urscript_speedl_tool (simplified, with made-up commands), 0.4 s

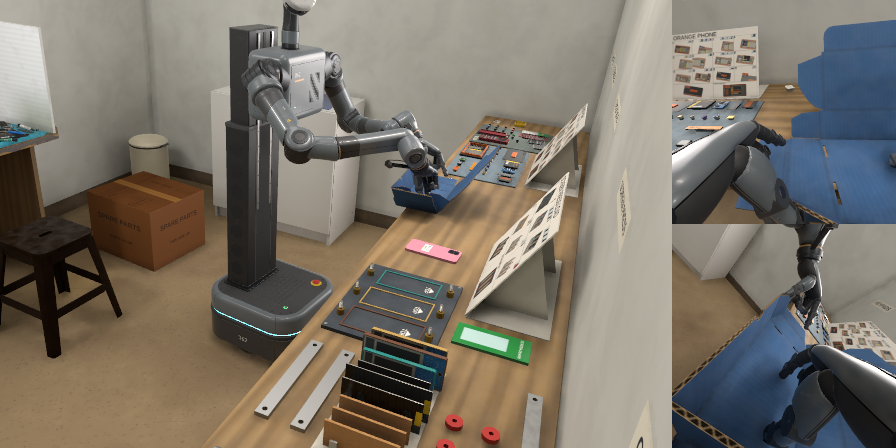R 358 733 1801, 24 97 -9, 47 -4 88, 41, tips 15 7 124, 27 86 125, 6 44 74, -13 40 66. L 402 719 2017, -1 85 -52, -100 0 1, 71, tips 16 13 122, 29 -105 124, 6 -44 75, -13 -40 66. Base. Camera 1574, 3 43 90, 100 -7 0

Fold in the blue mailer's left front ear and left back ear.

right: speedl(in_tool([0.000, 0.000, 0.000, 0.00, 0.00, 0.00]), a=5)
right: rq_move(138)
right: set_thumb([0.000, 0.000, 0.000])
right: set_index([0.000, 0.000, 0.000])
right: set_middle([0.000, 0.000, 0.000])
right: set_ring([0.000, 0.000, 0.000])
left: speedl(in_tool([0.055, -0.061, 0.018, 0.17, -0.11, -0.51]), a=5)
left: rq_move(71)
left: set_thumb([0.001, 0.001, -0.002])
left: set_index([0.000, 0.000, 0.000])
left: set_middle([0.000, 0.000, 0.000])
left: set_ring([0.000, 0.000, 0.000])
set_base([0.000, 0.000, 0.000])
